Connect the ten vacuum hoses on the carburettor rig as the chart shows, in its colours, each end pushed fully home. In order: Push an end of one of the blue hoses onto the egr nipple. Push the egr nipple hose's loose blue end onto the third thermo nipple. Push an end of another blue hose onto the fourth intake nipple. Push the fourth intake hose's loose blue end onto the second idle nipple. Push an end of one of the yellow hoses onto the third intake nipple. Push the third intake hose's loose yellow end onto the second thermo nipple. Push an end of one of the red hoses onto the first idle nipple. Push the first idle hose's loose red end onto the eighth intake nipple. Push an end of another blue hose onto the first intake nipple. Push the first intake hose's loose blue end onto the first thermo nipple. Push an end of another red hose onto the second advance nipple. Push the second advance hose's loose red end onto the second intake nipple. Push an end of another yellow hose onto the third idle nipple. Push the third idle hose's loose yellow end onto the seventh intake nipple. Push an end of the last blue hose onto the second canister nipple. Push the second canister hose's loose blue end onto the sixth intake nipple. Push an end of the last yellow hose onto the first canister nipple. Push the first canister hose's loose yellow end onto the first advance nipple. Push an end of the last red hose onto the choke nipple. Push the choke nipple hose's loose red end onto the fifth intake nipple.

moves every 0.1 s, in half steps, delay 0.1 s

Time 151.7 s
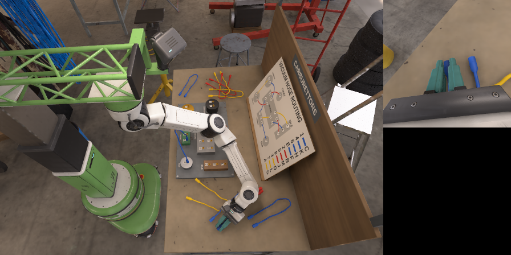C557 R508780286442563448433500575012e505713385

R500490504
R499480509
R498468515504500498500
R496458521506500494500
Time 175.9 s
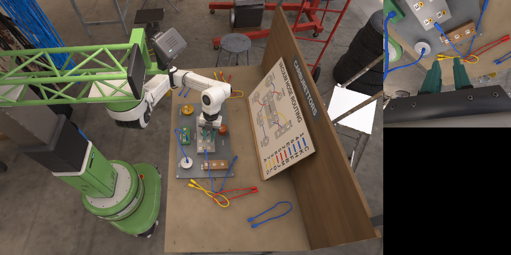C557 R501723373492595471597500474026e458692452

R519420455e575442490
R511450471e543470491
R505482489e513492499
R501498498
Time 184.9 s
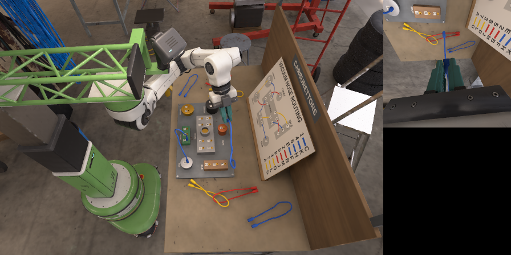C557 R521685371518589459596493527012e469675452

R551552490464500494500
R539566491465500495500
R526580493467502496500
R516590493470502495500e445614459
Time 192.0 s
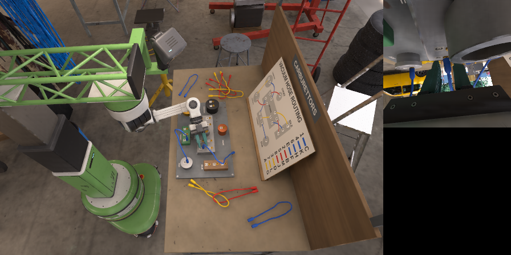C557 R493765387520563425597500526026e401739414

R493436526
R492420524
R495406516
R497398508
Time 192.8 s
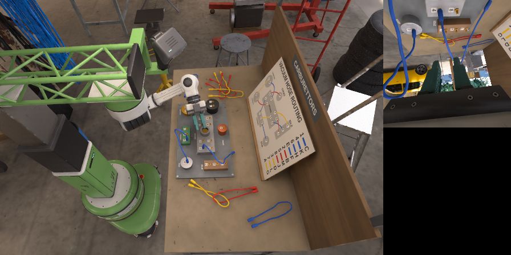C557 R492729393520564426597500526026e406730428

R501400498e525450558
R501416498e521456546
R499452497e511476524
Re503494507
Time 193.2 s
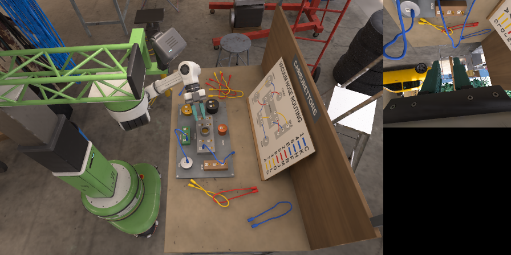C557 R492710393520564426597500526026e412720439

hold
R502500501
R502500501498500499504
R515512495502502497500
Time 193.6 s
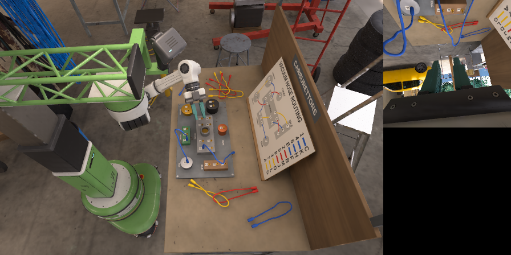C557 R492710393520563425597500526026e412719440

R532524487508506495500
R543532484515514491500
R542534486523520486500
R538532488527522484500
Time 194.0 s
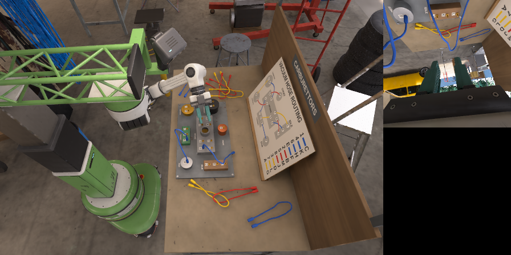C557 R498715390518568429598493518030e417720441

R537532490528522485500e543476522
R537530490527524486500
R535530489527526486500
R535528489525526487500
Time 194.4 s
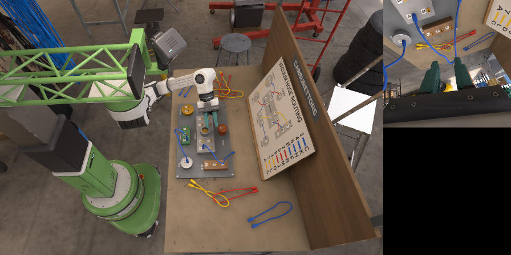C557 R506722388515579441598481498030e427715445

R534528491525526487500
R534528491525528490500
R534530491525528490500
R534530491524528491500
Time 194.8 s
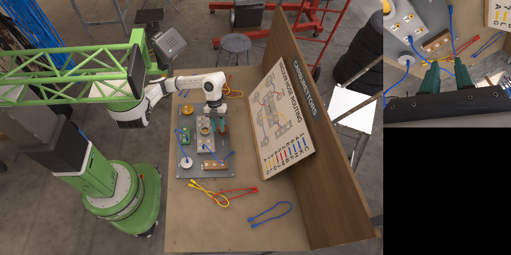C557 R514728386511588453593475474030e439711447

R534530491525528494500
R534528491525530494500
R534528491525532494500
R534530491524532496500
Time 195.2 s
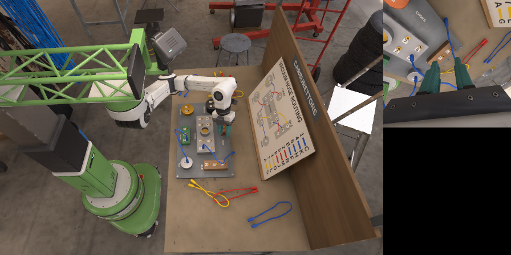C557 R522735384506595470582478447030e455704447

R534532491523530498500e558470494
R531532491522530499500
R530530493522532499500
R529532492521532501500
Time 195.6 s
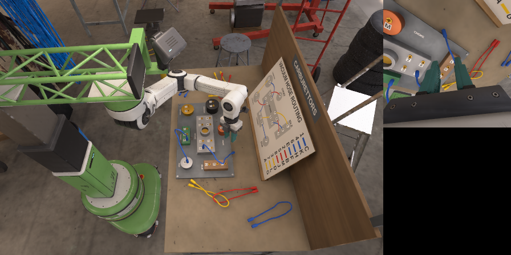C557 R528741382502599483570486429030e464699446

R528534494521532501500
R525538494521532504500
R521540497521532504500
R515550498520532505500
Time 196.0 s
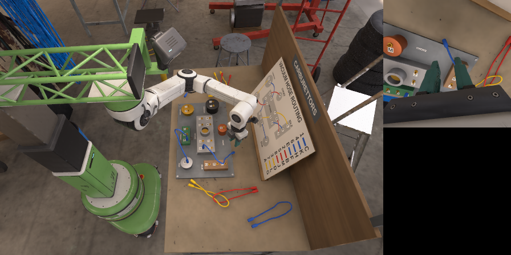C557 R534749381497600498551500414030e476695441

R513558501517528506500
R508562503511520505500
R502560504
R498540503
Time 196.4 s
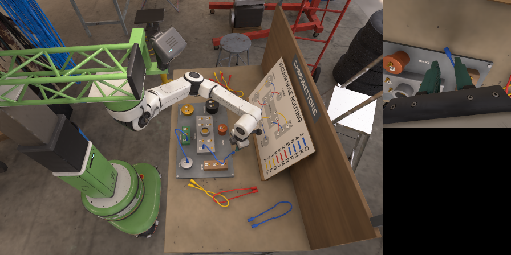C557 R536761381494599510534511407030e483696436

R499516502500500500500
hold
hold
R500514500510494499500
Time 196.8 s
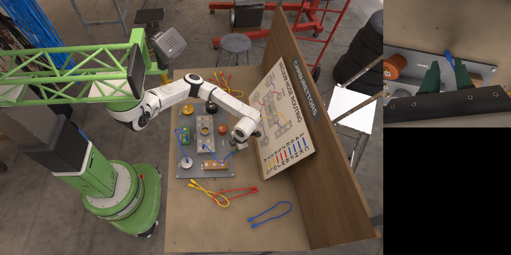C557 R536765381494599510534511407030e483698435

R497530501521488501500
R497536501525486501500
R498532503526486500500
R498534503521490501500
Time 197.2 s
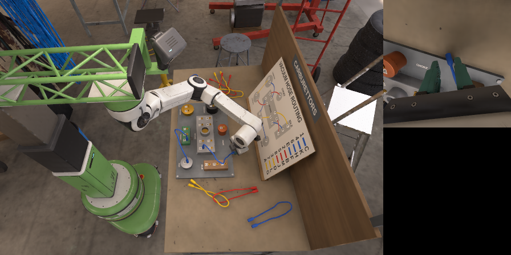C557 R536771382493597523541524412030e487699431

R498538503513494501500e519508477
R498534503507496500500
R498526503
R498514503
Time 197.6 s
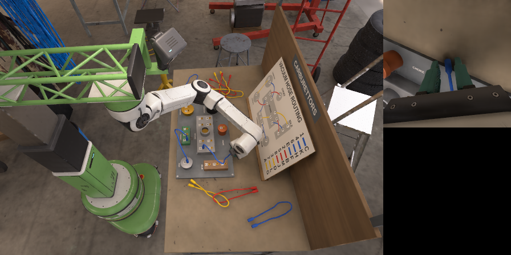C557 R535778383491594532545532417030e491701426

hold
hold
R501498498500500500470
hold
hold
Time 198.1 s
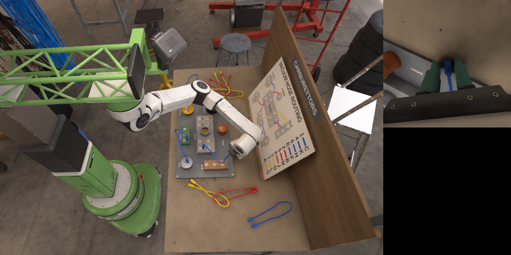C557 R535780383491594532545532417030e490702426

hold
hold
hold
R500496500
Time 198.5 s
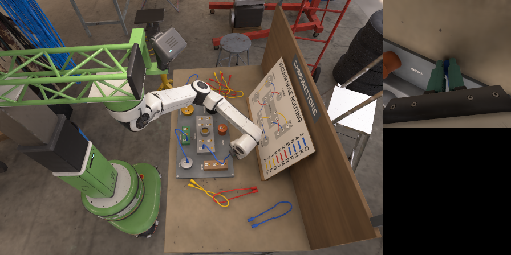C557 R535780383491594532545532417012e490702426

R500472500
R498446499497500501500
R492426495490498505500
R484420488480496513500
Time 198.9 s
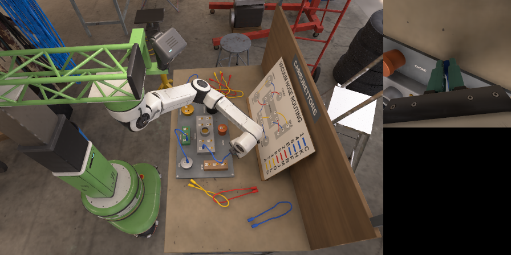C557 R535774383491595531545531417012e490699428

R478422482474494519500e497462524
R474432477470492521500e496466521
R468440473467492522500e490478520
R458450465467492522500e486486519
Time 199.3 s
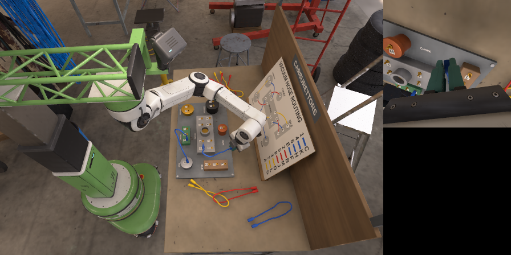C557 R531758379479597514546522414012e489693433

R451464458469492523500e482504514
R442480452469492523500e474530507
R437494449466494524500e467548503
R441508451470494521500
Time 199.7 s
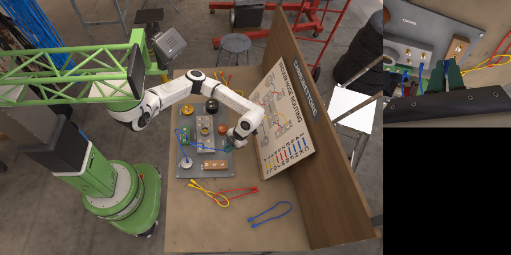C557 R521750371463593490548509413012e485694436

R457536464478494517500
R475558480486496510500
R488564493
R497552498
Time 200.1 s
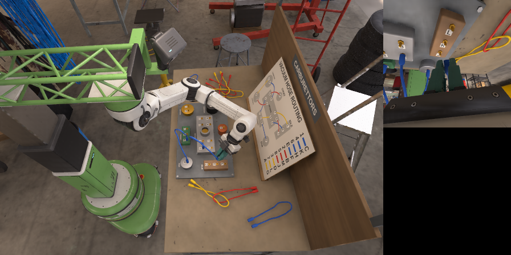C557 R512757363453584473551501414012e478705434

R500530500
hold
hold
hold
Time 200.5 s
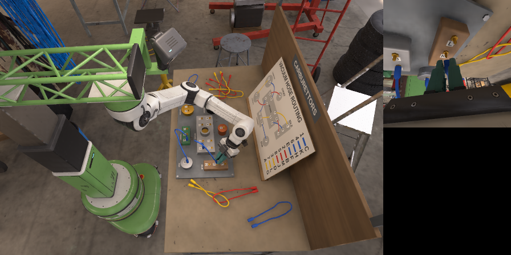C557 R511764363453584473551500414012e477709433

R502500501494500510500
R505500503488500519500
R506500501485500524500
R506500501486502522500
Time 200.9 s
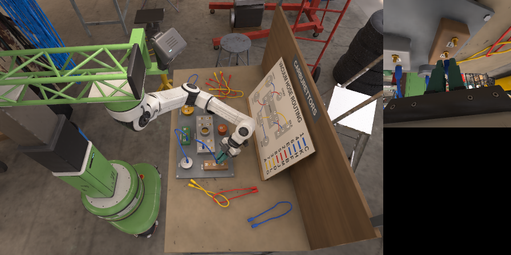C557 R512764363446578468551500414012e478710432

R503504499492502514500
R500506500
R499508502e502498501
R500512500e502498501
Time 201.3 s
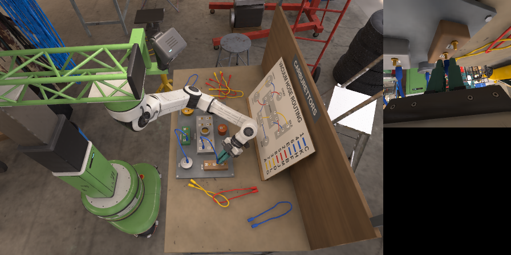C557 R513765363439571465550500413012e480712429

R500512500
R500510500
hold
hold
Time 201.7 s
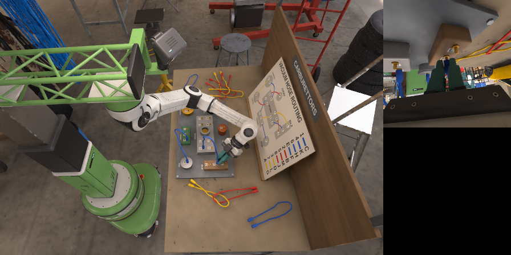C557 R513767364439571465550500413012e480712428

hold
R500508500
R500512500
R500518500
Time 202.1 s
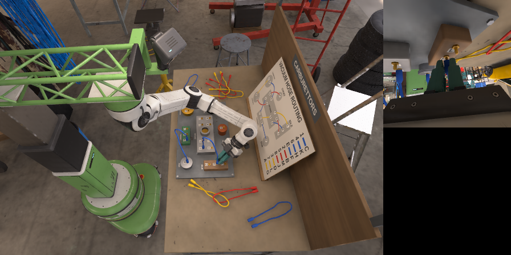C557 R513767364439571464550500413012e480712428

R498522499
R498526499
R498530499
R498530499
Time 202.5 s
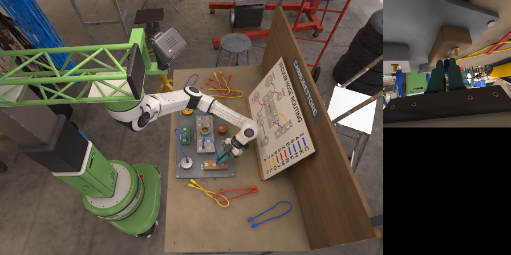C557 R513767364438569464550499413012e480712428

R498528499
R498510499
R500500500
R500498500
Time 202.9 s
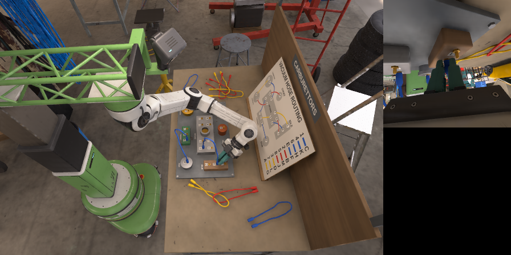C557 R513768364439571465550500413012e480713428

hold
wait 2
R500496500500500500514
hold
hold
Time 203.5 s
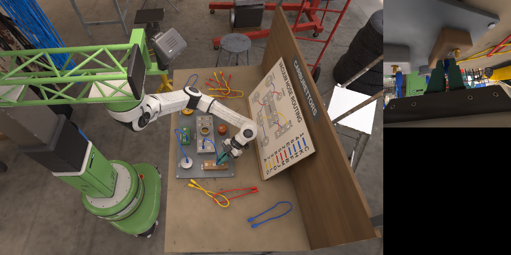C557 R513768364439572465550500413012e480713428

hold
hold
hold
R502498501
R510482504
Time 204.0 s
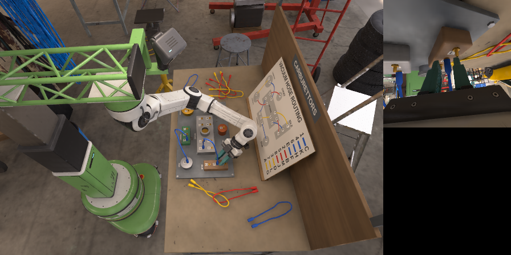C557 R513768364439571465550500413026e480712428

R519462507
R527440498e532456506
R531424484e545438504
R531414465e549444493
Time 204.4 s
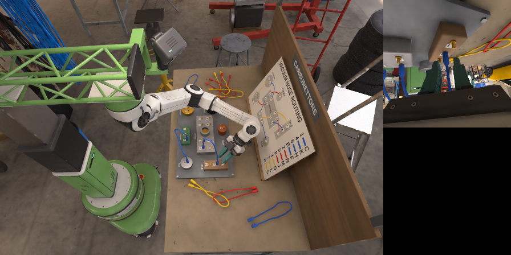C557 R516761364439571465550500413026e483708429

R529414450e548460480
R528414440e550462472
R526414436
R526416436
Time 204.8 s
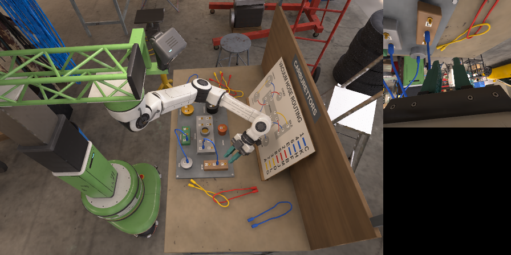C557 R523742354439572465550500413026e493697426

R526416436
R526416436e548456457
R524416435e547452454
R524420435e544454452
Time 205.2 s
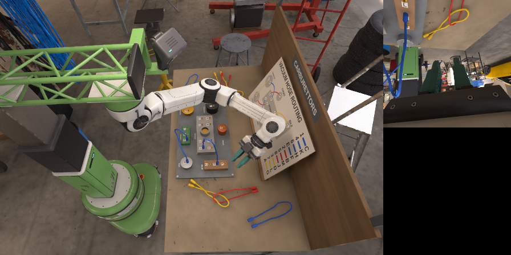C557 R528725341439572465550500413026e504689417

R522428443e539458453
R513454464
hold
hold
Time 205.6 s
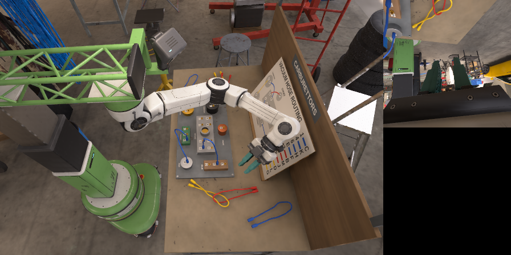C557 R533710329439572465550500413026e511681408

hold
hold
hold
R498502499503500502500
R495506497507498504500
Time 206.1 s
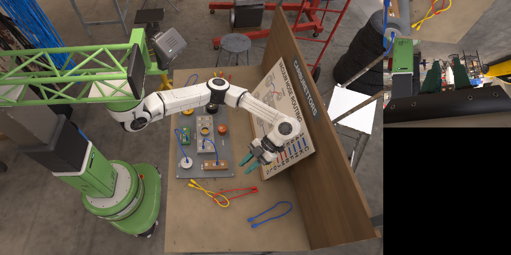C557 R533710329439571465550500413026e511681408

R489510495513494506500
R482514491518492509500
R479518489524490510500
R474524489529488514500
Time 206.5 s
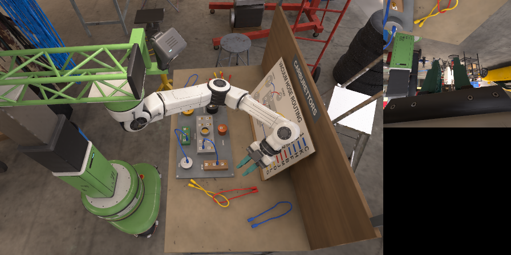C557 R530713328437572470553512416026e512681407

R470526491535484515500
R467530489541482514500
R462532488546482512500
R460534492549480512500
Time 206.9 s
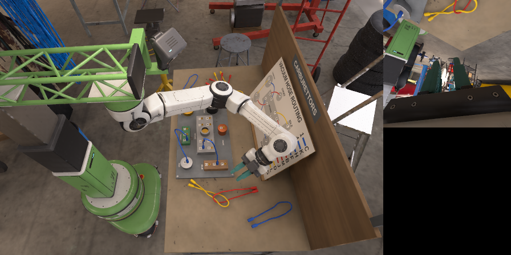C557 R524719326433572482560539430026e513681403

R458536492554478512500
R455536496557476510500
R453536496560476507500
R454536502562476503500
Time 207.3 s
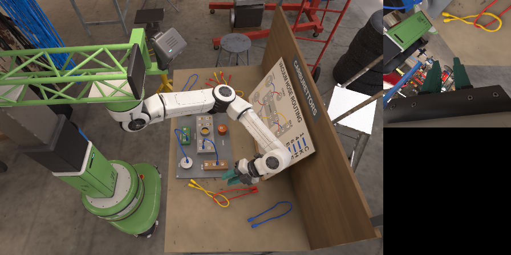C557 R514727324429570499565566462026e515681397

R453536504564476500500
R454536506566476496500
R454534509565478494500
R457530513565478491500
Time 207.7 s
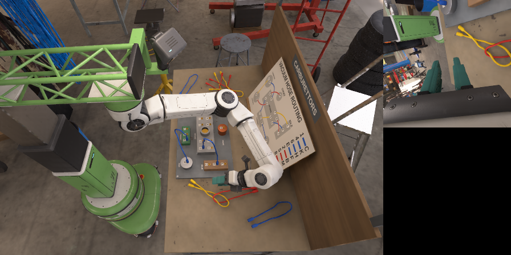C557 R505735325428566519568573508026e517681391

R460528515561480489500
R462526516559482485500
R465522518556482483500
R467520519554484482500
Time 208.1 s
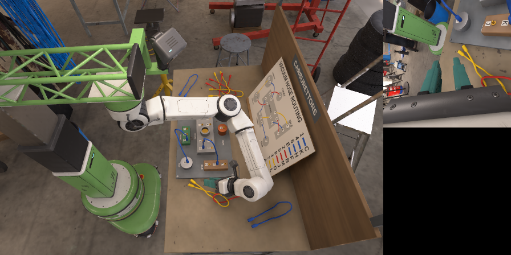C557 R496741329430560538571553547026e519681384

R472518518548486483500
R475514517544488483500
R478512517538490481500e501506484
R482510514532492482500
